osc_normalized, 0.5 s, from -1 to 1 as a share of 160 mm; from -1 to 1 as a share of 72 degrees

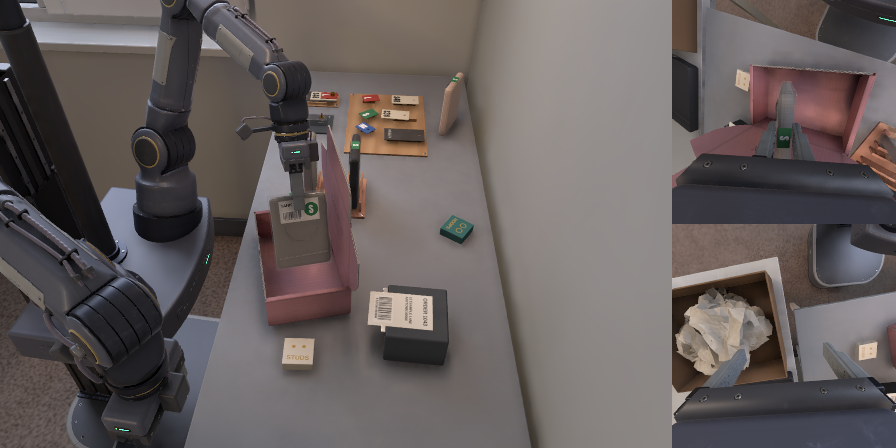R 342 -464 202, 0 0 -100, 0 100 0, 110. L 415 15 179, 14 -40 -91, -31 85 -42, 21. Base. Camera 612 -760 876, -11 72 -69, 99 16 0

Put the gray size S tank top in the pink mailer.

[0.000, 0.000, 0.000, 0.000, 0.000, 0.000, -1.00, 0.065, -0.139, -0.389, -0.193, -0.072, 0.004, 0.70, 0.000, 0.000, 0.000]
